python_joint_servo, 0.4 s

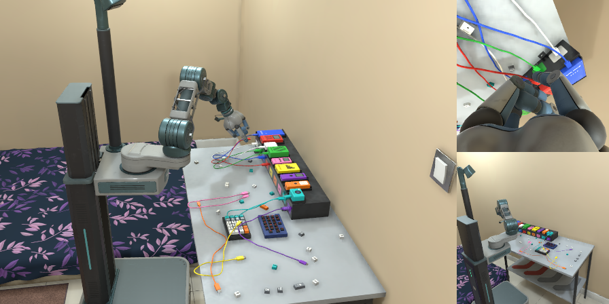R joints 13 -85 45 88 33 28 43, 536 379 109, 52 6 -85, 84 11 52, 0, tips 0 21 128, 12 0 160, 0 -19 95, -14 0 161. Torso joints 580. Base. Camera 322 -1707 1115, 6 89 -46, 100 -6 2
arm.servo_j([0.233, -1.477, 0.786, 1.529, 0.568, 0.494, 0.756])
arm.gripper.move(0.000)
arm.move_thumb(0.000, 0.021, 0.128)
arm.move_index(0.012, 0.000, 0.160)
arm.move_middle(0.000, -0.019, 0.095)
arm.move_ring(-0.014, 0.000, 0.161)
torso.move(0.580)
base.move(0.000, 0.000, 0.000)

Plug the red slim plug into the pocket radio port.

arm.servo_j([0.229, -1.430, 0.809, 1.497, 0.538, 0.482, 0.718])
arm.move_thumb(0.000, 0.027, 0.122)
arm.move_index(-0.002, 0.000, 0.152)
arm.move_middle(0.000, -0.023, 0.098)
arm.move_ring(-0.001, 0.000, 0.154)
